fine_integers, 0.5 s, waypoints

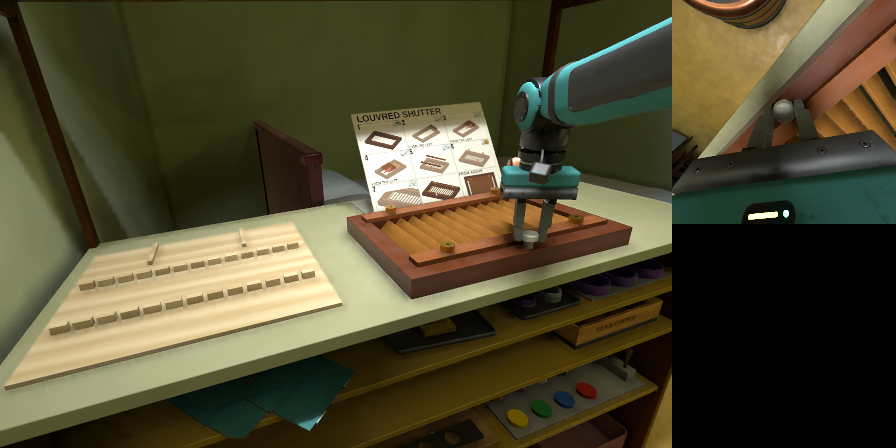R 534 -40 68, -1 0 -100, 31 95 0, 29. Base. Camera -43 322 346, 93 -2 -37, -4 -100 -7
53383,-4029,6837,-4992,-30962,-22,2861,0,0,0

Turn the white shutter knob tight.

53561,-4065,6833,-11084,-29423,2,1861,2,-3,3
